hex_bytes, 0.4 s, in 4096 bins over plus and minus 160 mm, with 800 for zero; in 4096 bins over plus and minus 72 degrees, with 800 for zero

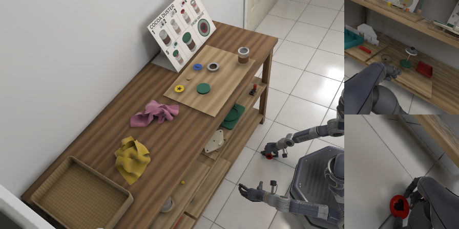R 383 2055 1193, 0 100 0, -97 0 23, 27, tips 17 18 107, 16 76 108, 6 45 65, -10 42 58, -22 41 52. L 187 1713 824, -7 57 82, 100 0 9, 96, tips 15 12 123, 21 -106 124, 4 -106 125, -13 -107 122, -28 -104 102. Base. Camera 2053, -12 77 62, 99 15 0

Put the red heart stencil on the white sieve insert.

7FF7F7702800800800DF38008008008097F67F4800800800800800800800800800800800800800800800000800800800800800800800800800800800800800800800800800800
